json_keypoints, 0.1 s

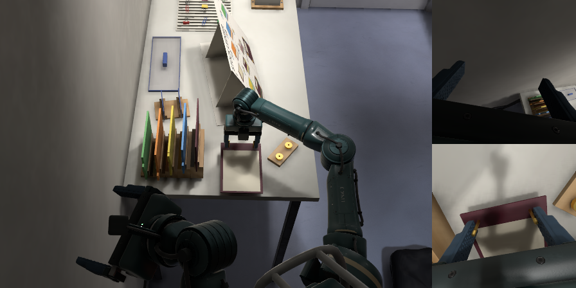R 490 -546 66, 1 -1 -100, -86 -50 -1, 84. L 411 91 651, 85 4 -52, 16 -97 17, 110. Base. Camera 99 300 1331, 29 -51 -81, -86 -51 1
{"right": {"points": [489.0, -545.6, 186.2, 535.3, -520.3, 66.5, 445.4, -572.6, 65.9]}, "left": {"points": [309.0, 86.3, 713.8, 421.2, 28.1, 662.2, 401.0, 154.5, 639.5]}, "base": [0.0, 0.0, 0.000]}

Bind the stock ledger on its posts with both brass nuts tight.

{"right": {"points": [490.4, -545.3, 163.2, 533.0, -521.6, 43.5, 450.4, -570.6, 43.0]}, "left": {"points": [308.9, 86.2, 713.8, 421.1, 28.0, 662.2, 400.8, 154.4, 639.5]}}
